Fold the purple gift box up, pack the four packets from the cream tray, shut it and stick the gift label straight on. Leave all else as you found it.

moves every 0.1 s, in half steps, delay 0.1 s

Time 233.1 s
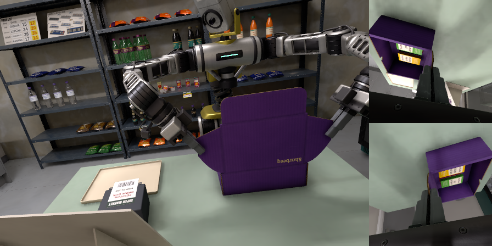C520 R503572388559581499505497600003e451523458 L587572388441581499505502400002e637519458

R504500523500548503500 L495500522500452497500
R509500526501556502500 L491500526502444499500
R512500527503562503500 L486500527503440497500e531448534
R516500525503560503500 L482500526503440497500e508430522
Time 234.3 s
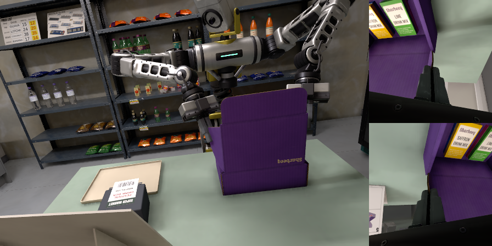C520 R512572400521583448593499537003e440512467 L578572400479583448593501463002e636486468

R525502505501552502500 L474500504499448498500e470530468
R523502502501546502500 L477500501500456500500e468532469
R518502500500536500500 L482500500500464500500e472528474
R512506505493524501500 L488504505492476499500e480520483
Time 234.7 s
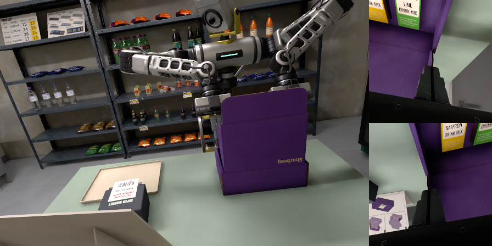C520 R517572401499583444600500499003e452511458 L573572401500583444600500500002e630492461

R506512513482512500500 L495510512482488500500e491510492
R500520521469502500500 L500520521467498499500e496516493
R496528527457498502500 L502528527459502498500e505544485
R495534528452496502500 L503534529452506496500e509572479
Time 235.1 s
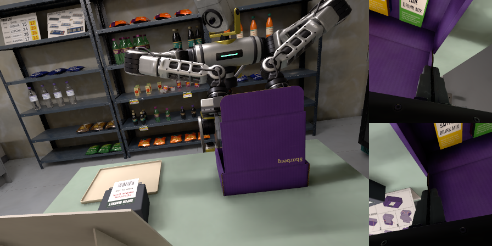C520 R519574404493574433599499488003e455513456 L572574404507574433599501512002e627496459

R494538526447494503500 L504536526449508496500e512600480
R494540524449492504500 L504538523449508496500e507614484
R497538518454492505500e519572494 L504536517452506496500e505612493
R498532513463494505500e510576502 L503528513462506495500e503594503
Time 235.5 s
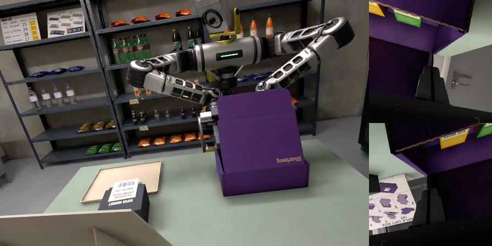C520 R518581410496542410600497495003e456524454 L572582410503543410600503505002e629516455

R498524510471496503500e502566509 L502520509471504496500e506574508
R497514505484498503500e499540508 L500510503483502499500e504544507
R498506501494500502500
hold
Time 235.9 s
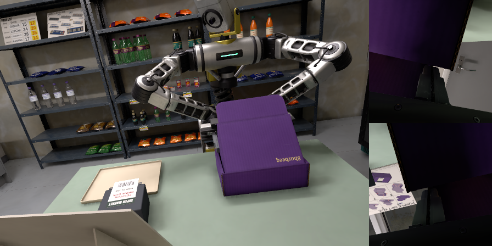C520 R518586412499521402600498499003e458537456 L573587412501521402600501502002e630533456

R500502500
L500500500499500498540
L500500500499500498540
L500500500500500500540
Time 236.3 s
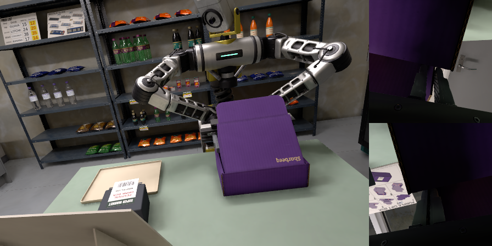C520 R518587412499521402600499498003e458538456 L573587412501521402600501501028e630533456

L500500500501500502518
hold
hold
hold
L500500513e505508503
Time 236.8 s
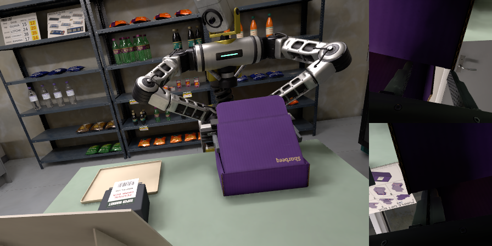C520 R518587412499521402600499499003e458538456 L573587412501521402600501501060e630533456

L502496533499502498500e518522511
L528490542500502497500e551526530
L565484542e591518554
L583474524505508493500e620490579
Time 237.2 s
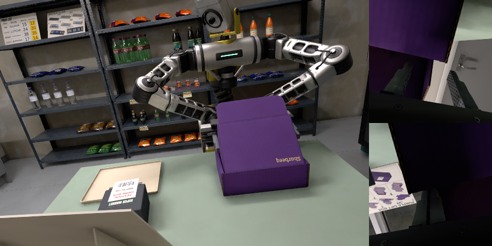C520 R518587412499521402600499499003e458538456 L575586418500521402600500501060e636536459

L587464500511518482500e631460604
L571454484519524470500e613444609
L553446479526526462500e578428589
L539444478529528457500
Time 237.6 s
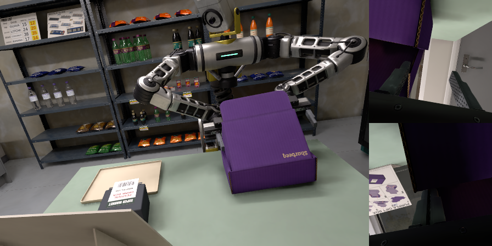C520 R522586413504521402600497503003e459538455 L588578420487531406598489483068e660530477

L537442479529528457500
L537442482526528460500
L505448490527534464500
L501454486528534465500
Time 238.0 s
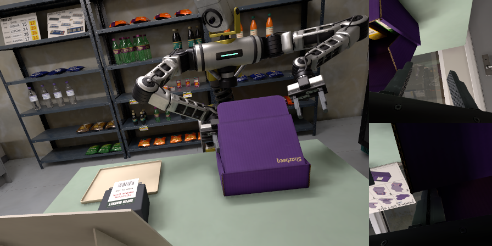C520 R518587412499521402600500499003e458537456 L593567417478556420582467454060e667512489

L502454487528534465500e475426498
L502454490527532467500e477454491
L489454493527536464500e465458474
L472450495532540460500e444446456
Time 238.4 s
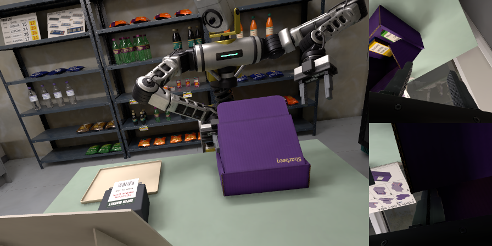C520 R518587412499521402600500499003e458538456 L594556414477576439558461429060e663497489

L448448500535542457500e417438439
L424450504533542459500e394440430
L405456505531540463500e378452428
L393466504527534467500e368468434
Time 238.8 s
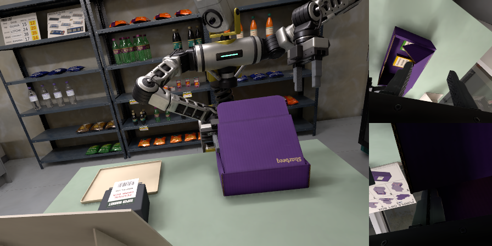C520 R518587412499521402600500498003e458538456 L583544413489593465521468407060e645484476

L383484502516522479500e371482447
L374502500e384494459
L371512499e389504468
L371514499e387512475
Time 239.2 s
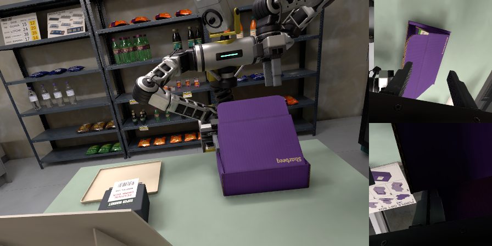C520 R518587412499521402600500499003e458537456 L558540414500598479500479402060e618480464

L399524499500500500500e412518483
L442538500
L477550504
L495558512
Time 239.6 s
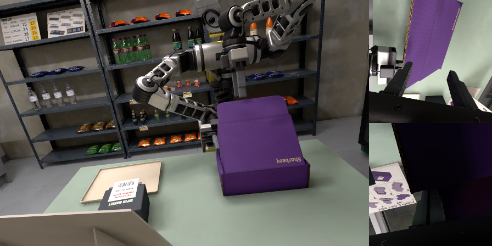C520 R517587412499521402600499498003e458537456 L536546414501598480500480402060e598483460

L500554518
L501548520e505506496
L500550513498500501500e500506497
L501552504496500501500
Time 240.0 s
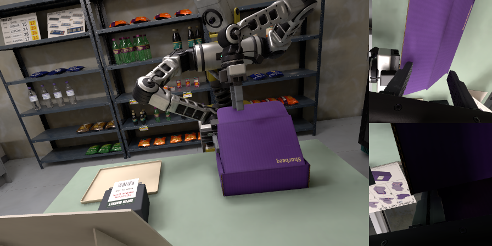C520 R517587412498520402600499498003e458538456 L535557418500598480500480402060e599486459

L502548496476500499500
L501540489453500498500
L501532483460500500500
L502532477
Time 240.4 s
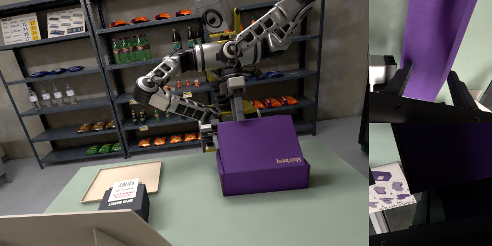C520 R518587412498520402600500498003e458538456 L535566418501593463500463407060e596485460

L503534469511500501500
L503532466533500498500
L502526472536500499500e496556474
L502518477526500499500
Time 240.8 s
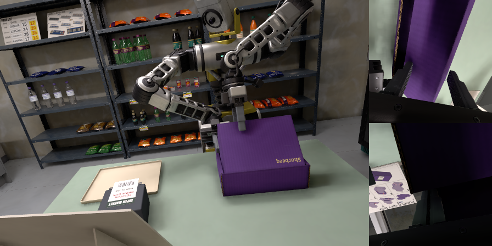C520 R517587412498521402600500498003e458538456 L535573413500595467500467405060e596491456

L503510485513500500500
hold
L502502496
hold
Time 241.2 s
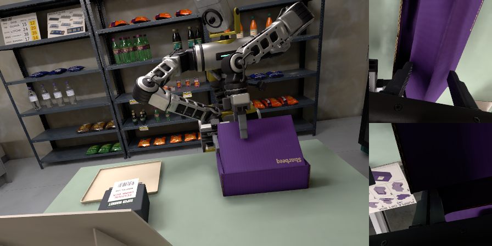C520 R518587412498521402600500498003e458538456 L535575410500598480500480402060e594497454

R500500500500500497520 L502502496500500500496
L503502495506502500500
L506502492511504501500
R500500513e494510505 L505504493511504501500
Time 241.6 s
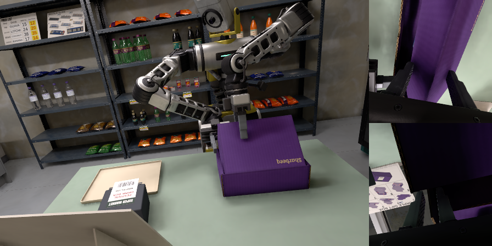C520 R518587412498521402600499498023e458538456 L535575410500598481499481402058e595498454

R502496530500500503500e489524512 L505504496
R497490558500500506500e481538521 L503506500499500498500
R490484584499498508500e473550533 L504512505492500499500
R483482575495494522500e466546540 L502520509482500500500
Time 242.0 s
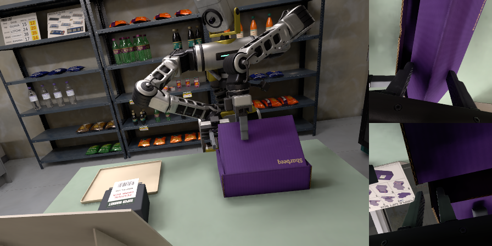C520 R518586419498521402600500498023e455542458 L536575409500599485498485401057e595500453

R477484543491490542500e461530538 L503526513473500499500
R473486520490488550500e457516539 L503530513470500499500
R473488512490486553500e454510542 L503532513470500499500
R475490511490486553500e452506546 L503532510472500501500e488494505
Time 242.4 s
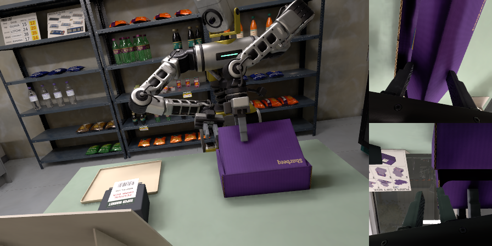C520 R513582431500516401596527504023e447550467 L536580412500594467498467406058e595494455

R477490509490486553500e453504550 L503530510474500501500e495510497
R480490507492486549500e460494539 L501522510490500501500e507524489
R482492507492488543500e470482523 L501514510513500500500e518528487
R487494506493492532500e480484514 L501508510528500499500
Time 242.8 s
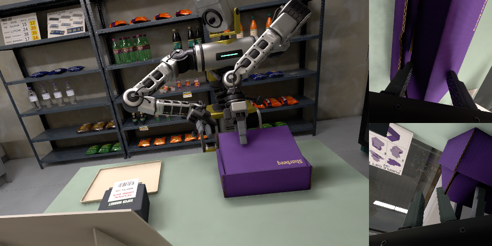C520 R507580433505510401577562511023e437550477 L536585414499587451498451413058e593495455

R490496503496494520500e488490513 L502506509536500499500
R496500501498498510500e491498508 L502506506528500499500
R500500500 L501504502
hold
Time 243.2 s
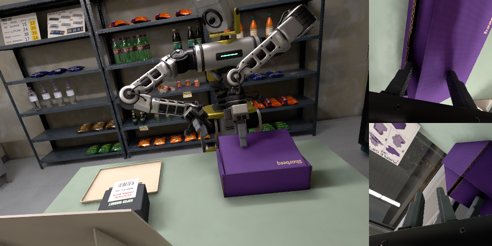C520 R505579434509508401565575512023e434548479 L536586416499595469498469405058e597500453

hold
R489502493501498504508 L500504518514500498526
R474502488499496508500 L501506536527500498500
R451504479499496514500 L502508530534500500500
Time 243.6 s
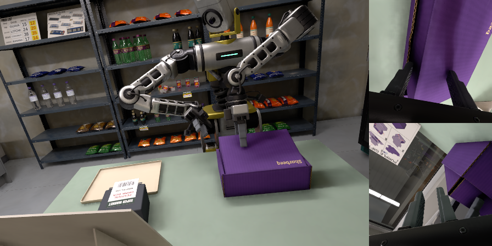C520 R505579433509508401564576512023e433547480 L536586417500596473497473404069e597501453

R436506471498494520500 L501512520537498500500
R426506466497494521500 L500518513534500500500
R423506465498494523500 L499520508531500500500
R421506465498492523500 L500520503523500499500
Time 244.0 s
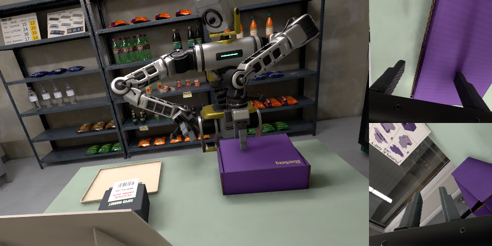C520 R492580428512508401552584513031e424537491 L536589422500600497498497400084e598508451

R421506465497492524500 L500520503513500500500
R422506464498494525500 L500516503506500500500
R422506464498494525500 L500506500
R423506465498492523500 L500484500e500486503
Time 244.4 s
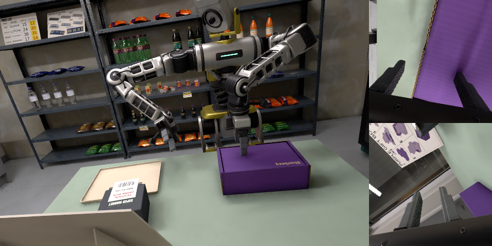C520 R474581420516509402535593514031e419530504 L536592422500600507498507400084e596513450

R422506464498492523500 L505462496
R421504465497494524500 L521446472500500500500
R422506467497494524500 L537444445496500501500
R423508465498494523500 L549456425490500501500
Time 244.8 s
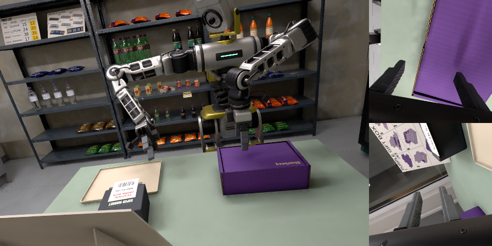C520 R457582412520510402517598513031e417527510 L538585420500600508498508400084e598509451

R428514464498494523500 L555468417489500499500e514492501
R449528470499496517500 L553476423492500499500e508498501
R471542478499498508500 L547482434493500501500e504502499
R488540486500498503500 L534488453494500500500
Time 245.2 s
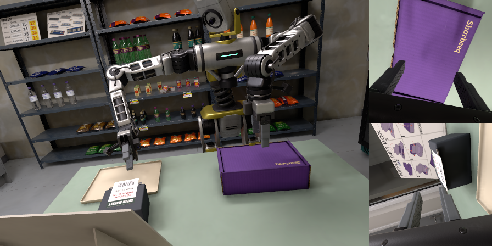C520 R442586405522512403501599512031e418528508 L549577403500600501498501400084e601508451

R496528493 L519492470494500500500
R500512497 L508496488
hold
hold
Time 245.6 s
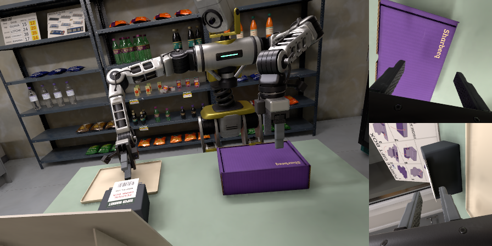C520 R440592403523512403499599512031e419531502 L554575396500600497498497400084e601508451

hold
R503502485 L500500500500500500460
R507504471 L500500500500500500460
R510506463 L499500498500500500460
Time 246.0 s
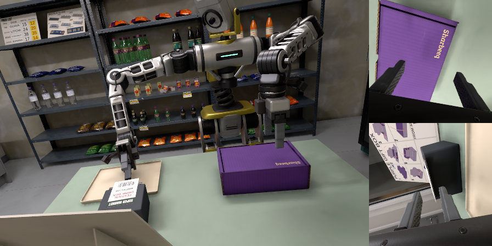C520 R440592402523512403499599512031e419531501 L554575396500600497498497400074e602508451

R509506461 L500500500500500500460
R507504468 L498500501500500500466
R504502480 L500500500
hold
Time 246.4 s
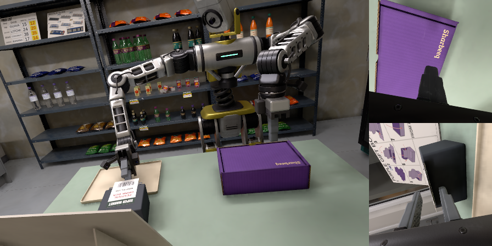C520 R442593394523512403499599512031e422534495 L554575396500600497498497400000e601508451

hold
R500500500
hold
R500500500498500501470
hold
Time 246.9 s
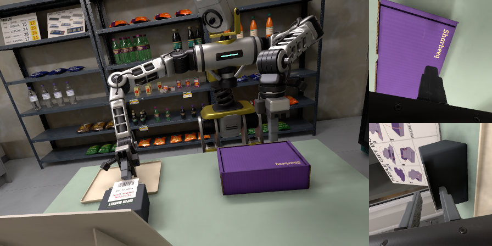C520 R442593393523512403499599512031e422534494 L554575396500600497498497400000e601508451

hold
R500504500503500500500
hold
hold
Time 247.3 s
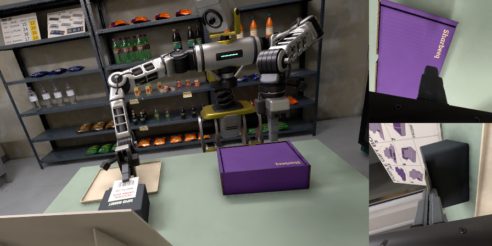C520 R442593393523511403499599511000e422534494 L554575396500600497498497400000e601508451

R500502500
R501496507497500500500
R499482514494500500500
R500456521489500499500
R508434522483500499500
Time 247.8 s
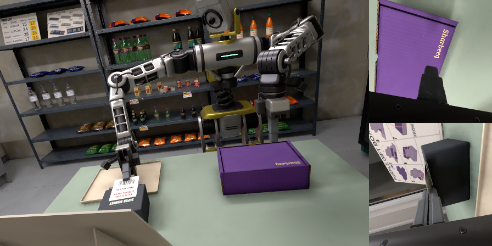C520 R442592394523510403499600510000e422533496 L554575395500600497498497400000e601508451

R541444520486502499500e491482521
R575464520492504499500
R593480520497504500500
R599492521500504500500
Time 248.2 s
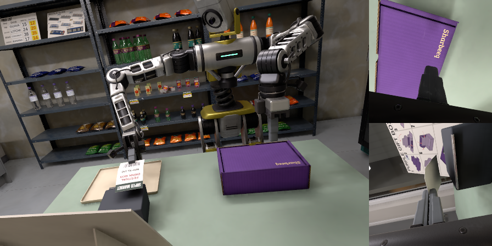C520 R451580399521500402500600500000e420530500 L554575396500600497498497400000e601508451

R601498520498504501500
R602498518498504501500
R601498520e522520452
R601496520499502498500e529522444
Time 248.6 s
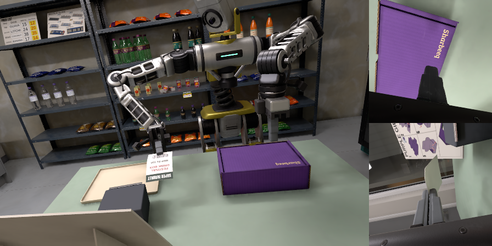C520 R473579403518500402500600500000e422534495 L554575396500600497498497400000e601508451

R599498518499504498500e536530441
R601502520500504500500e546538437
R601504520498504501500e555542435
R601506520498504501500e565546437
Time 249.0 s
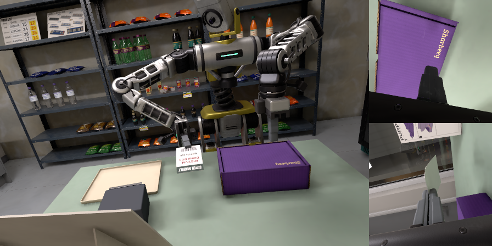C520 R495579407515499401500600499000e430540482 L554575396500600497498497400000e601508451

R601508520500504500500e573548441
R601508520500504500500e579552448
R598508519500504500500e586552456
R598508519500504500500e591548462
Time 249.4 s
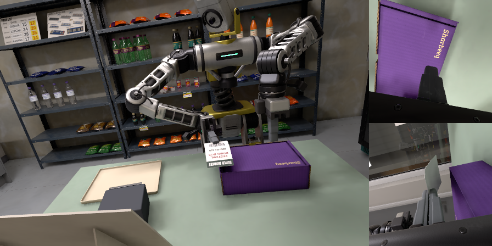C520 R518580412512499401500600499000e446551469 L554575396500600497498497400000e601508451

R589508519500504500500e586542472
R575506515e577534482
R553504510499502498500e553522489
R532502507
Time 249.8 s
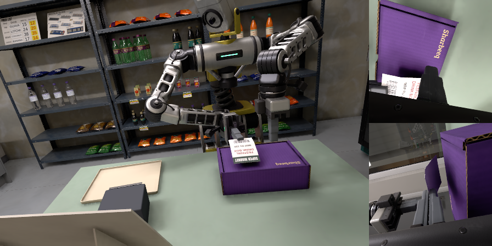C520 R537582415509499400500600499000e464560462 L554575396500600497498497400000e601508451

R514502504
R504500502
hold
hold
R500504500
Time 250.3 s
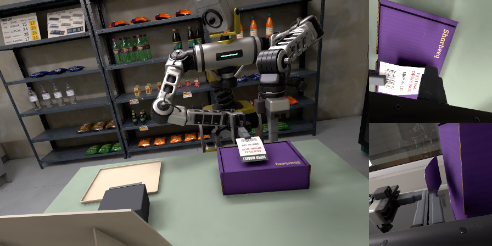C520 R542582416508498400500600498000e469562461 L554575396500600497498497400000e601508451

R500510500501500502500 L498502501
R502516499 L490506501
R503518500503500500500 L480514501502502499500
R501522504509500498500 L470522502
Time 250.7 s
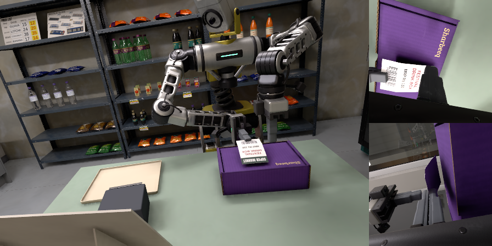C520 R542585416508499400500600499000e469563462 L553576396500600497498497400000e601509451

R500522506513500500500 L463528503501502502500
R500518506513500500500 L460530502501504502500
R501514504510500499500 L461532504
L469536503
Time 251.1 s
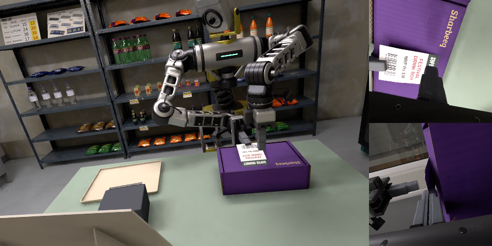C520 R542589417508507401500600507000e469564463 L545582396500600499495499400000e593514450

L477542501
L487542500500502500500
L497538500
L502526499
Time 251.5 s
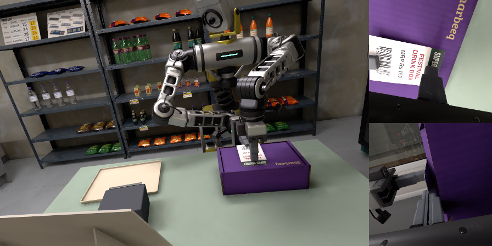C520 R542589418508509401500600509000e469564463 L541591397500600499494499400000e587520451

L500516500
hold
hold
R500498500500500500512
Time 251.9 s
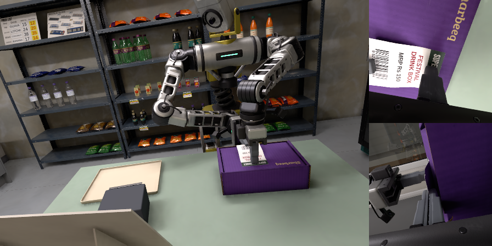C520 R542589417508508401500600508000e469564463 L541592397500600498494498400000e587522451

R500494500
hold
R498502501
R497500515
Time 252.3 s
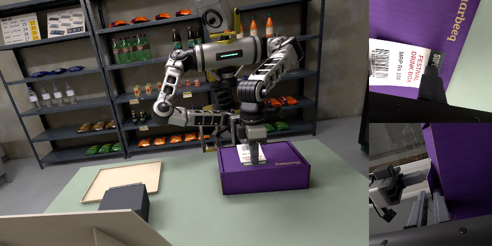C520 R542588418508508401501600508012e469564463 L541592397500600498494498400000e587522451

R496498535 L500512500
R493494556e498508507
R489488570e493520519 L500510500
R479480571e476530536 L500498506
